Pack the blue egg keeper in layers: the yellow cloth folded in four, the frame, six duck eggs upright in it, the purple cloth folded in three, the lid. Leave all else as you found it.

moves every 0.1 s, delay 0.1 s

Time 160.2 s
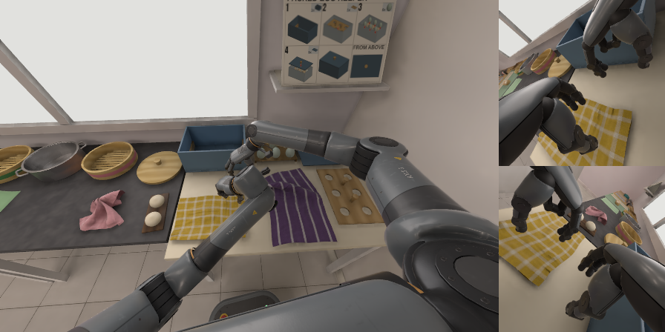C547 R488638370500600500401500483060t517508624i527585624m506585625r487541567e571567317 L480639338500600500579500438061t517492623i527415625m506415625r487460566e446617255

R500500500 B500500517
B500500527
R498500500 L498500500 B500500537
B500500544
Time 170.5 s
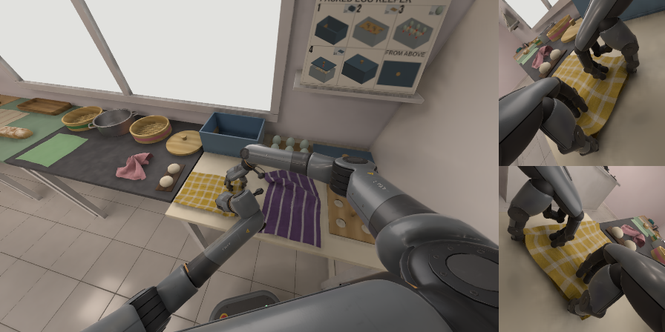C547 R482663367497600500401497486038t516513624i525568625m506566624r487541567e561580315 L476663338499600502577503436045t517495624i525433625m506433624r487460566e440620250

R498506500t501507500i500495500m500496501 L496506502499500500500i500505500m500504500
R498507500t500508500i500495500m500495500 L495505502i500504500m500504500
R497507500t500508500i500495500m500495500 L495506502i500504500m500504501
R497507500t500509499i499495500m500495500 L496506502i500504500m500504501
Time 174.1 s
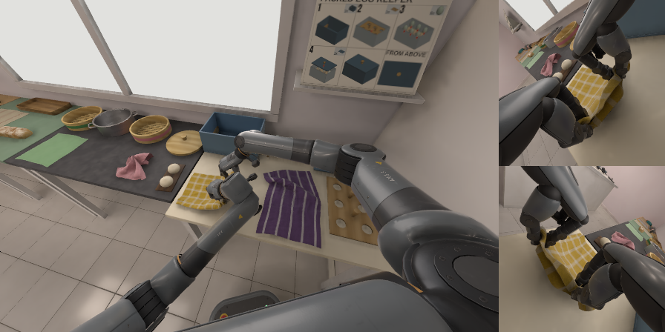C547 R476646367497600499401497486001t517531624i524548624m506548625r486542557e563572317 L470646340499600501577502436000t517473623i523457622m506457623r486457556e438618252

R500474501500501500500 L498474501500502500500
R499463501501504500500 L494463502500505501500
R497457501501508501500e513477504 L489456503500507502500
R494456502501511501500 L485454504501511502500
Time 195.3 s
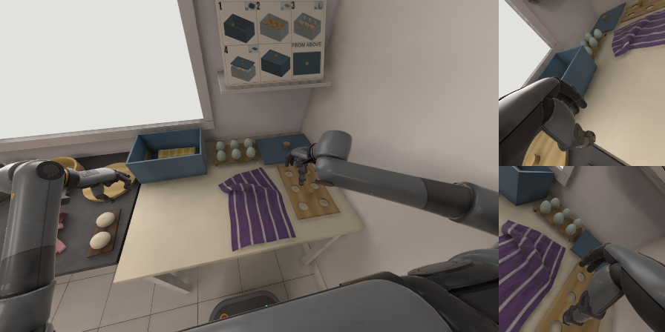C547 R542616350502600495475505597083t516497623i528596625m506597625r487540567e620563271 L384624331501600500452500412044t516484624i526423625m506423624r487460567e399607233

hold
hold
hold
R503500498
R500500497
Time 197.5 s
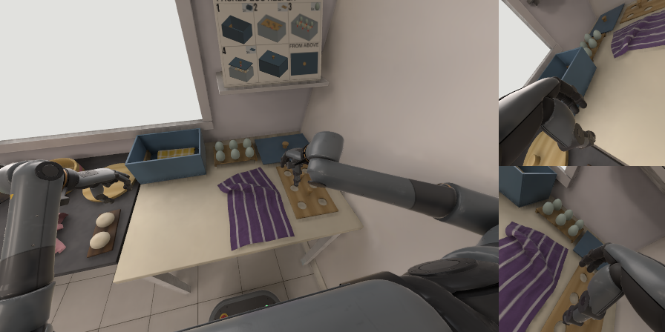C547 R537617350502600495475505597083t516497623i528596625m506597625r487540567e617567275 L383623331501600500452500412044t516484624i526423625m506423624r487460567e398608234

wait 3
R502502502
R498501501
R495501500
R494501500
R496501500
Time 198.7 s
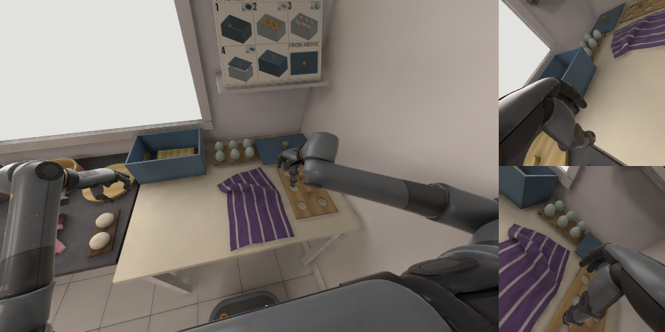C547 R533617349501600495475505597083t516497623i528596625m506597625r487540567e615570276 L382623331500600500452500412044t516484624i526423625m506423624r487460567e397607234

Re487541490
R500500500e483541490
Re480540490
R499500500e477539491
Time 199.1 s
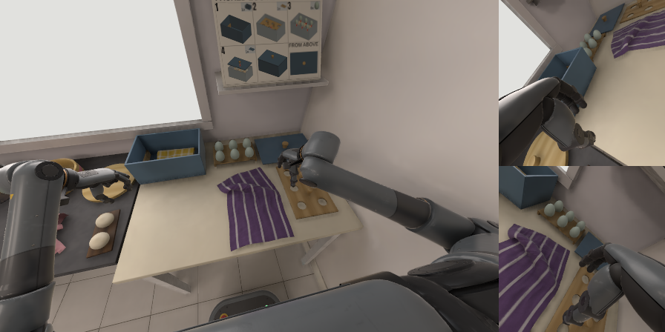C547 R534617349501600495475505597083t516497623i528596625m506597625r487540567e609586272 L382623331500600500452500412044t516484624i526423625m506423624r487460567e396607234

Re473538491
Re470536490
R499500499e468533491
Re466530492
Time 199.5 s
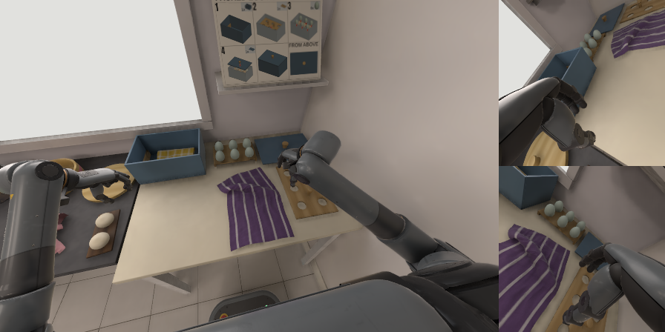C547 R534617349501600495476505597083t516497623i528596625m506597625r487540567e594605267 L382623331500600500452500412044t516484624i526423625m506423624r487460567e397608234

R499499500e464528492
Re464523493
Re477514495
hold
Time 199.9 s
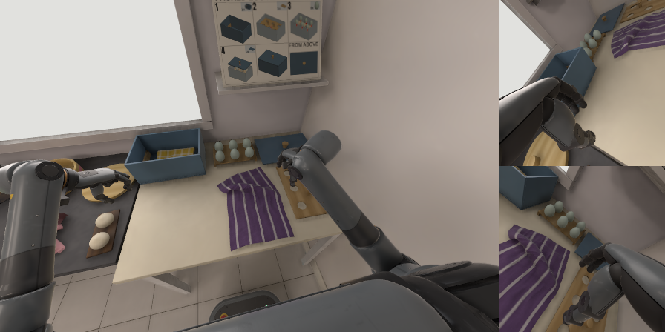C547 R533617349501600495476505597083t516497623i528596625m506597625r487540567e581615264 L382623331500600500452500412044t516484624i526423625m506423624r487460567e397607234

R501500500500500500500
hold
R500500500
R501501501
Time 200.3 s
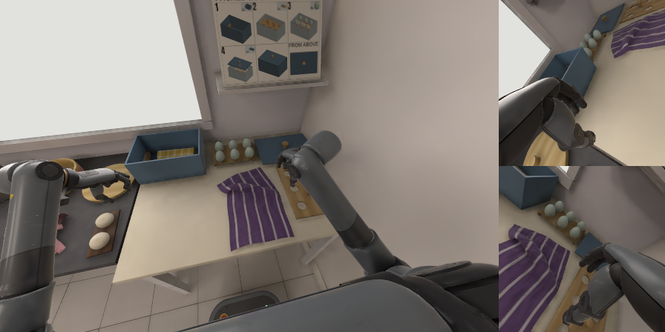C547 R534617349501600495476505597083t516497623i528596625m506597625r487540567e581615264 L382623331500600500452500412044t516484624i526423625m506423624r487460567e397607234

R508504505
R518507509501501500500
R528511515
R535514519501501501500
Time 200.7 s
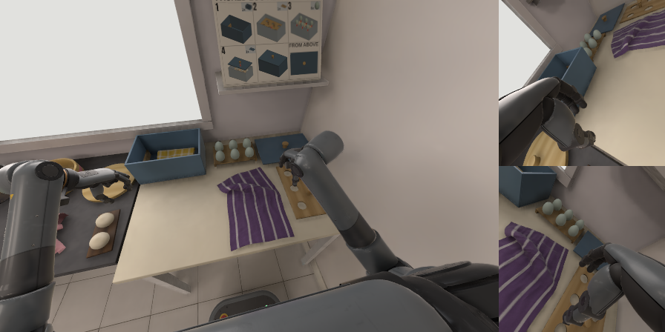C547 R539619352501600496476504597083t516497623i528596625m506597625r487540567e583614262 L382623331500600500452500412044t516484624i526423625m506423624r487460567e397607234

R538517520502502501500
R538517520502502500500
R538519520502502500500
R535522519
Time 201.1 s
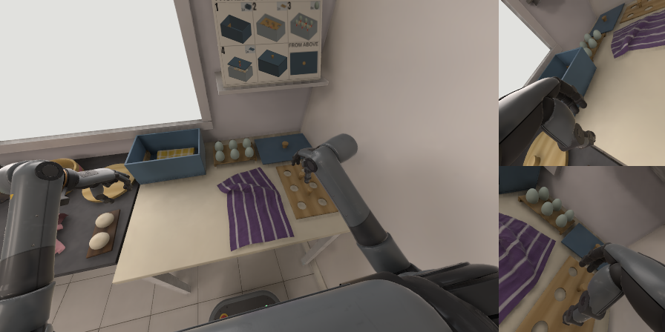C547 R553625360500600498478502598083t516497623i528596625m506597625r487540567e586613260 L382623331500600500452500412044t516484624i526423625m506423624r487460567e397607234

R526529514502501500500
R515532508
R506529503
R501521500
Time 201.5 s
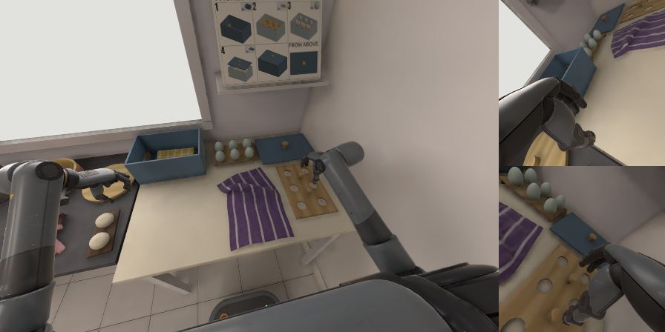C547 R565638366500600500480500598083t516497623i528596625m506597625r487540567e587613258 L382623331500600500452500412044t516484624i526423625m506423624r487460567e396607234

R499511499
hold
R500500500
hold
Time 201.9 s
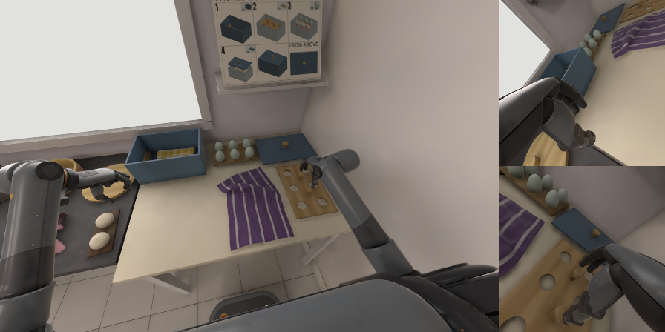C547 R565643366500600500480500598083t516497623i528596625m506597625r487540567e586614257 L382623331500600500452500412044t516484624i526423625m506423624r487460567e397607234

Ri500501500
Rt500495500i501507498m500503499r500500501
Rt500483496i502518493m500513496r500502515
Rt500475489i503523488m500525489r498530543
Rt501474486i502522487m500526487r495566543
Rt501481487i502515490r493581520
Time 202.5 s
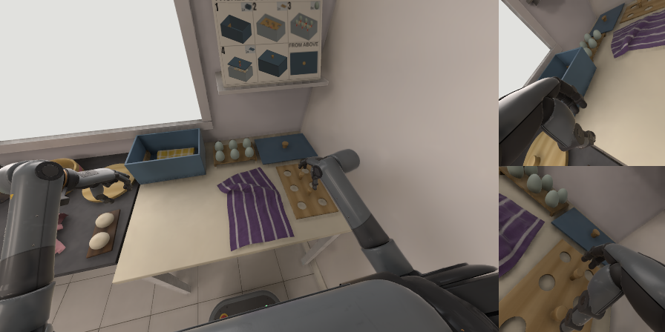C547 R565643366500600500480500598096t517479618i530616616m506615618r486553600e586614257 L382623331500600500452500412044t516484624i526423625m506423624r487460567e397607234

Rt500488490i501510492m500511492
hold
Rr499512493
hold
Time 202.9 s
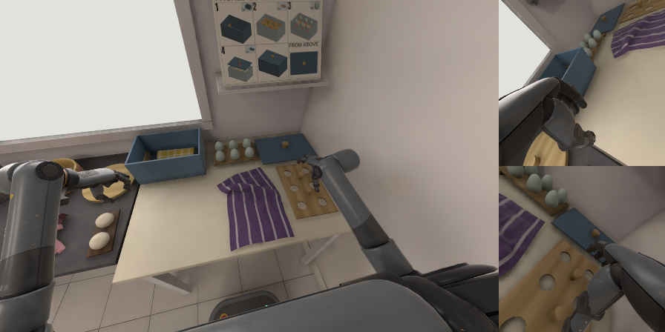C547 R565642366500600500480500598096t517464608i532629606m506630608r480624608e586614257 L382623331500600500452500412044t516484624i526423625m506423624r487460567e397607234

Rt500500499i500500501r500503499
R501505501t500506504i499494505m500494505r501493506
R503514503t500509509i499489510m500489510r501488510
R503521503t500511509i499489509m500489509r501495504
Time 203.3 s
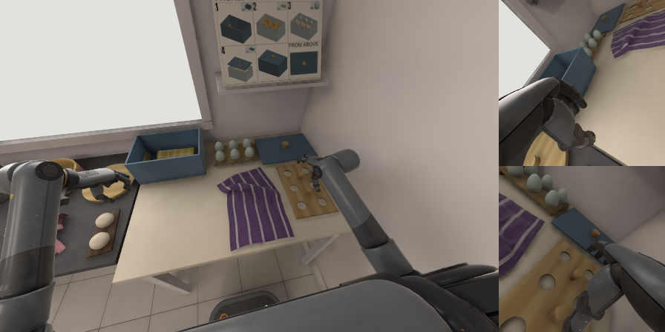C547 R565644366500600500480500598096t517466609i531626609m506628610r480625609e586614257 L382623331500600500452500412044t516484624i526423625m506423624r487460567e397607234

R501524501t500505504i500497501m500499500r500496503
R500522500t499500500i500497502m500498501r500497502
R500517499t500502501m500498502
R500510499m500496503
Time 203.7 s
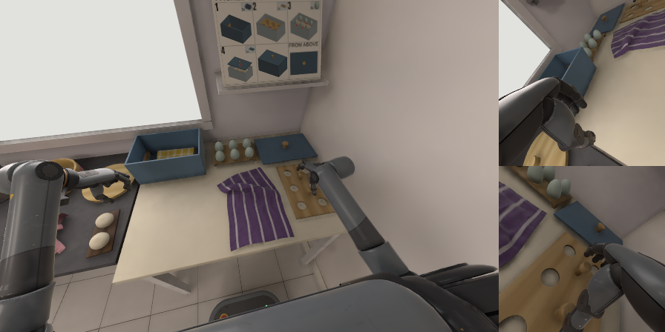C547 R566653367500600500480500598096t517473615i531619615m506621615r481619614e585615256 L382623331500600500452500412044t516484624i526423625m506423624r487460567e397607234

R500505500t500502501m500499500
R500501500t500504502i500496502m500499500
Rt500498499i500499500
Rt500499499i500498501r500498502
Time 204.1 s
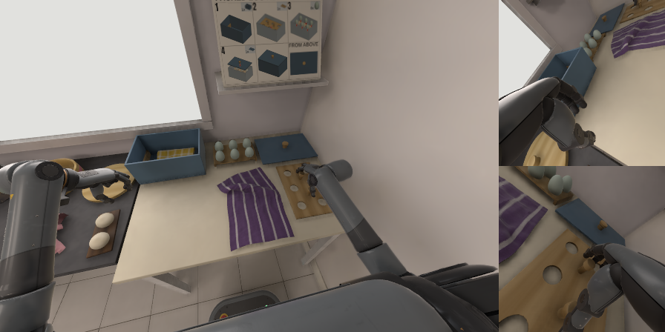C547 R566655367500600500480500598096t517476617i530617617m506619617r481618615e584615256 L382623331500600500452500412044t516484624i526423625m506423624r487460567e397607234

Ri500498502m500499502
Rt500506502i499492505m500493505r501492505
Rt500511506i499488507m500488507r501488505
Rt500512506i499488505m500487505r501487504
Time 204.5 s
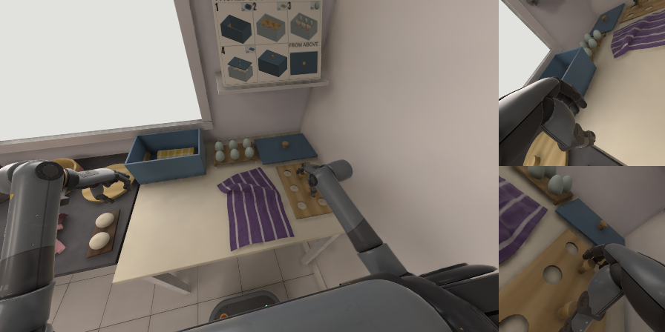C547 R566655367500600500480500598096t517477617i530613620m506616619r481614617e584615255 L382623331500600500452500412044t516484624i526423625m506423624r487460567e397607234

Rt500505503i499495503m500502499r500496502
Rt500491495r500497500
Ri500495502r500498500
Rt500496498i500497501m500498500r500499500
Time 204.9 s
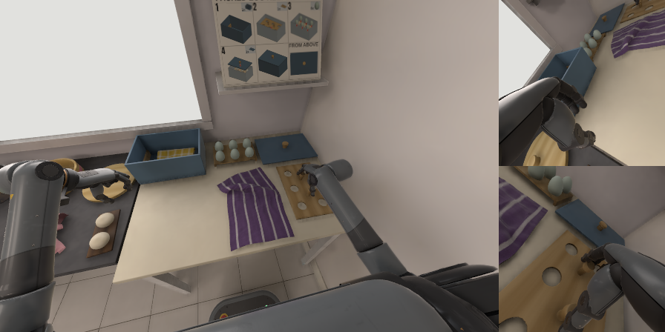C547 R566655367500600500480500598096t517476617i529606623m506614621r482603621e585615256 L382623331500600500452500412044t516484624i526423625m506423624r487460567e397608234

Rt500519508i500497501m500496501r500501500
Rt500526510i500495502m500494502
Rt500527508i500493502m500494502
Rt500522506m500490502
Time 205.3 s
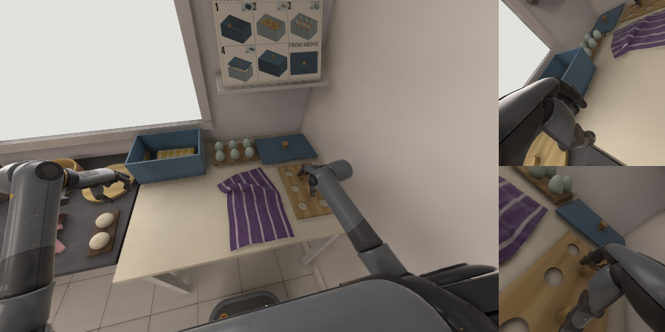C547 R566655367500600500480500598096t516483620i528600625m506616621r482603621e585615256 L382623331500600500452500412044t516484624i526423625m506423624r487460567e397608234

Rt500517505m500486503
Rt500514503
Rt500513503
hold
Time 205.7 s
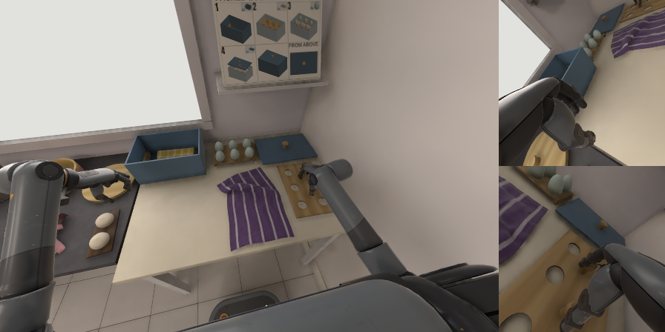C547 R566655367500600499480501598096t517487622i528596627m506618620r482603621e585615256 L382623331500600500452500412044t516484624i526423625m506423624r487460567e397607234

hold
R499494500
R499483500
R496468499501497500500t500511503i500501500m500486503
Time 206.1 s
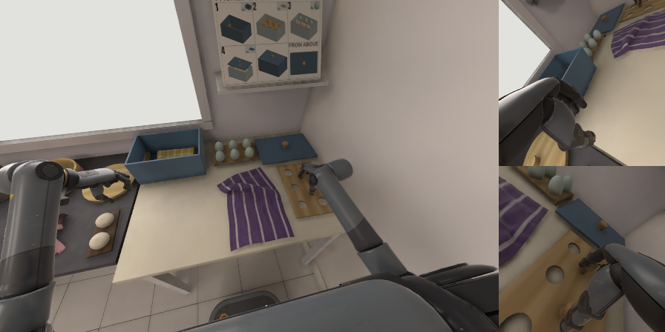C547 R566654367500600499480501598096t517487622i528596627m506618621r482603621e584615256 L382623330500600500452500412044t516484624i526423625m506423624r487460567e397607234

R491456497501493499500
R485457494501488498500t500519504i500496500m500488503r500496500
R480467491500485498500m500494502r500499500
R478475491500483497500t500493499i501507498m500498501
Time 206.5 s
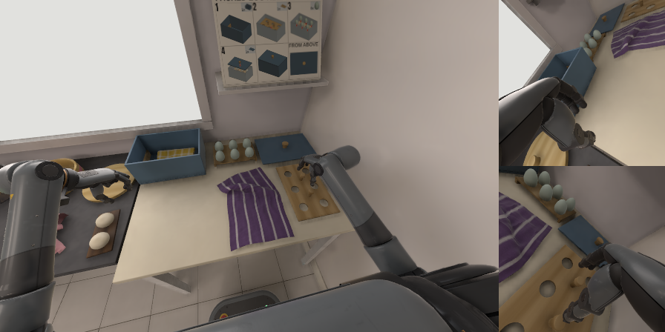C547 R560636364503600501465500594075t517505626i527590628m506602625r483601621e589612259 L382623331500600500452500412044t516484624i526423625m506423624r487460567e397607234

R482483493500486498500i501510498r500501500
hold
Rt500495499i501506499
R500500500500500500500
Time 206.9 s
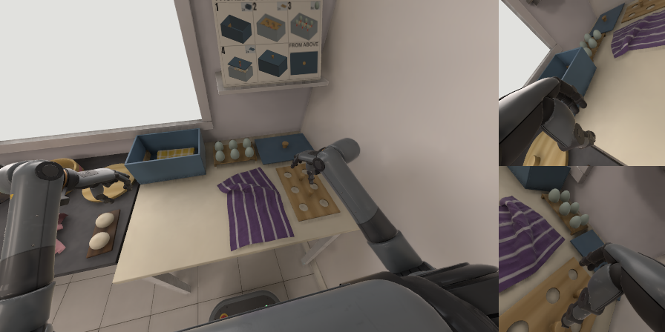C547 R555632363505600502453501588091t517493624i528600626m506602625r482602621e591610260 L382623331500600500452500412044t516484624i526423625m506423624r487460567e397607234

hold
R501500500t500498500i500503499m500502500r500501500
R506507501500504501500t500493498i501508497m500507499r499507499
R512515503500508502500t500488495i501513495m500512496r499512496
R518524505499512502500t500486494i502514493m500513494r499511495
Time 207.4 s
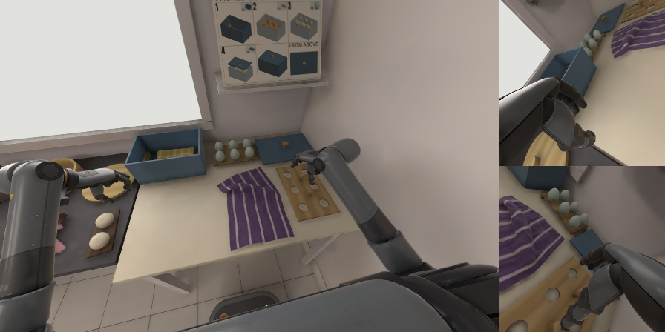C547 R557634363504600501457500590096t517488622i529603624m506606624r482606621e590611259 L382623331500600500452500412044t516484624i526423625m506423624r487460567e397607234

R522529506499515502500i501512494m500510495r499509495
R520527506500514502500i501509495m500505497
R516520504500511502500i501508495
R509512502500506501500i501507495
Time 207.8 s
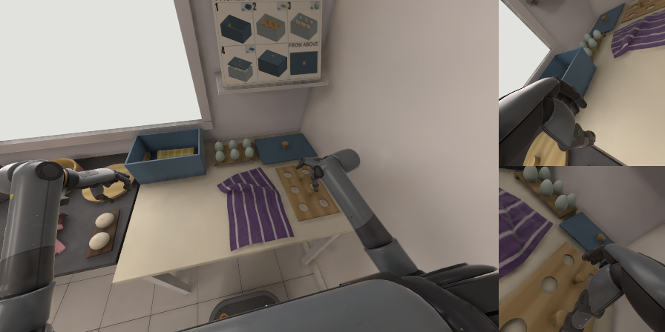C547 R564643365501600500473500596096t516476617i530614620m506618619r481617615e588613256 L382623331500600500452500412044t516484624i526423625m506423624r487460567e397607234

Ri501505496
hold
hold
R500507500
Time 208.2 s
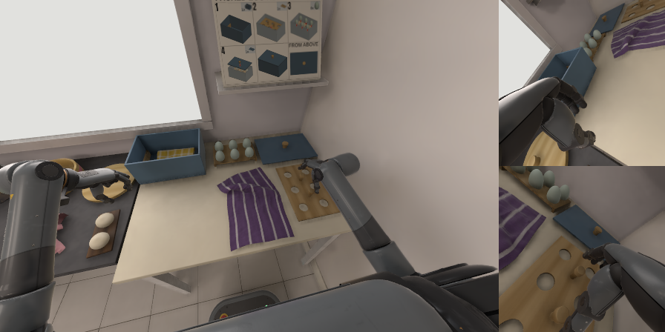C547 R566646366500600500478500598096t516475617i530617619m506618618r481618615e587614256 L382623331500600500452500412044t516484624i526423625m506423624r487460567e397607234

R501514500500501500500
R501517499
R500515499500500500500
R500513500
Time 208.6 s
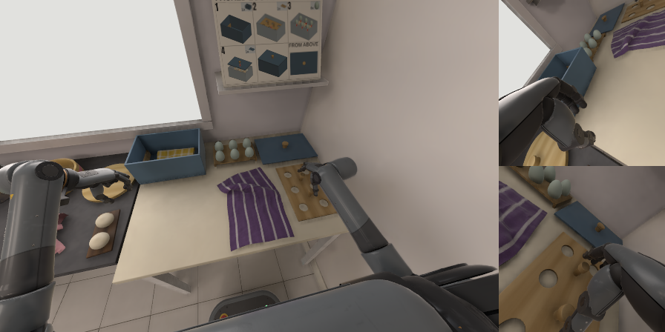C547 R567653365500600500479500598096t516475617i530617619m506618618r481618615e586614254 L382623331500600500452500412044t516484624i526423625m506423624r487460567e397607234

R500510500
R500506500
Ri500503497
Ri500504497
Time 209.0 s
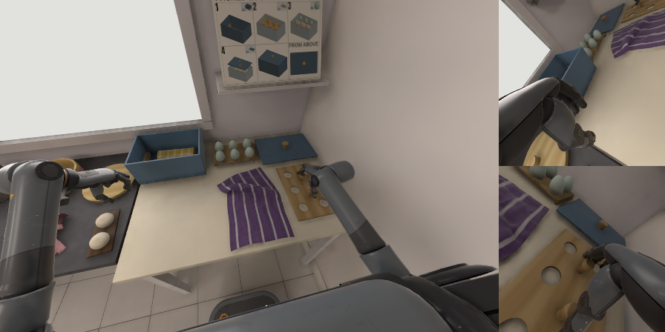C547 R567656366500600500479500598096t516475617i530618618m506618618r481618615e585615254 L382623331500600500452500412044t516484624i526423625m506423624r487460567e397607234

Ri501504496
Rt501501500i499494503m500497502r500497502
Rt501507502i499489505m500491505r501491505
Rt500510505i499489505m500487506r501488506
Rt500507504m500488504r501488504
Rt500503501i500495502m500502499r501495502
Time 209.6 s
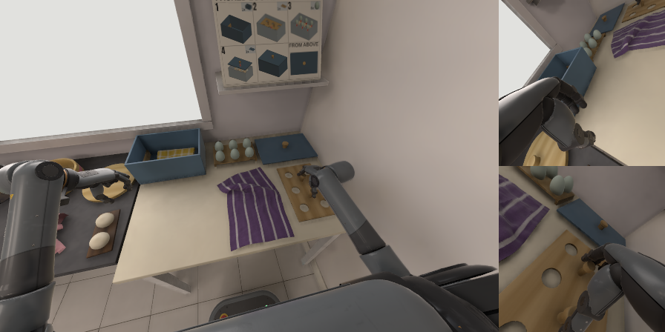C547 R567655366500600500479500598096t516478618i529607623m506610623r482608620e585615254 L382623331500600500452500412044t516484624i526423625m506423624r487460567e397607234

Rt500511503i500493502m500501498
Rt500517505i499491503m500498499
Rt500513504m500494501
Rt501514503i500491502m500486504r500496500
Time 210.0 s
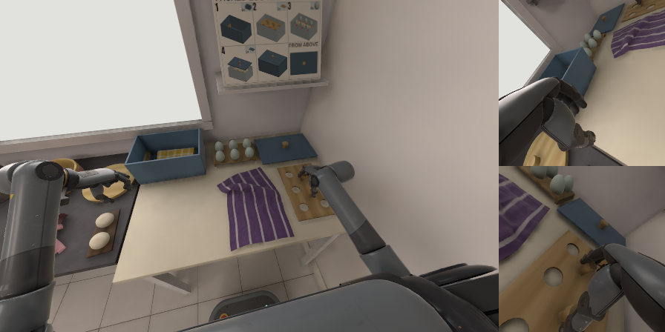C547 R567656365500600500479500598096t516484620i529602625m506614621r482605621e585615254 L382623331500600500452500412044t516484624i526423625m506423624r487460567e397608234

Ri500494501m500484504r500495500
Rm500482504
R500500501t499508502i501500500m500485504
R500494501
